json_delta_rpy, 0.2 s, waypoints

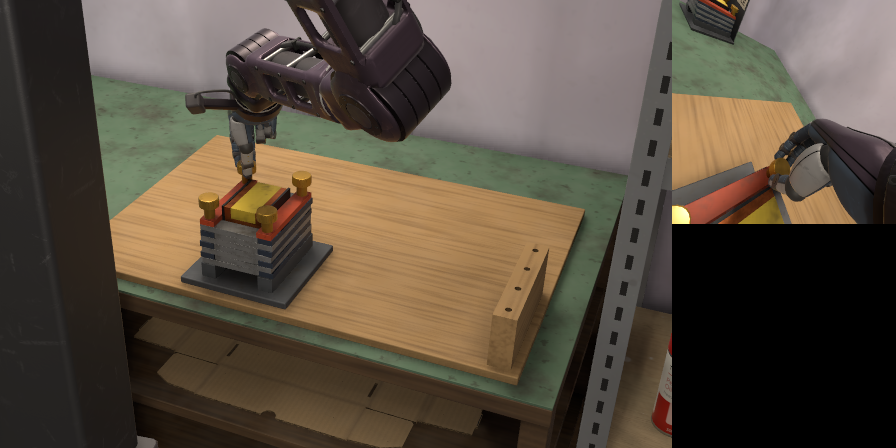R 445 -46 132, 0 0 -100, 91 42 0, 16, tips 11 24 104, 19 52 105, 2 53 105, -9 36 47, -18 36 43. Base. Camera -607 -413 700, 84 19 -51, 23 -97 1

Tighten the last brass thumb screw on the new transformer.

{"arm": {"position": {"x": -0.3, "y": -0.7, "z": 0.6}, "rotation": {"roll": -0.4, "pitch": -0.1, "yaw": -10.2}, "grip": 0.01, "thumb": {"thumb_x": 5.5, "thumb_y": 31.6, "thumb_z": -15.0}, "index": {"index_x": -1.8, "index_y": -17.2, "index_z": -7.1}, "middle": {"middle_x": 2.5, "middle_y": -17.7, "middle_z": -9.1}, "ring": {"ring_x": 0.3, "ring_y": -0.2, "ring_z": 0.1}, "little": {"little_x": 0.5, "little_y": -0.8, "little_z": 0.8}}}
